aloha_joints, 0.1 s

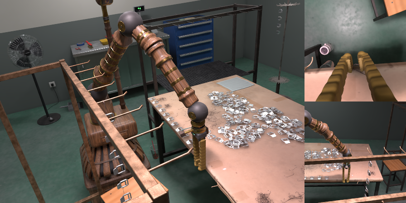R joints -25 41 98 0 40 -68, 824 383 726, 0 0 -100, -100 -6 0, 14. Camera 1716 -97 1625, -86 25 -45, 34 93 -12
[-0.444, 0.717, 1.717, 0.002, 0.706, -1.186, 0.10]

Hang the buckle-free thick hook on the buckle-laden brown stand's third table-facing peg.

[-0.444, 0.708, 1.714, 0.001, 0.719, -1.185, 0.06]
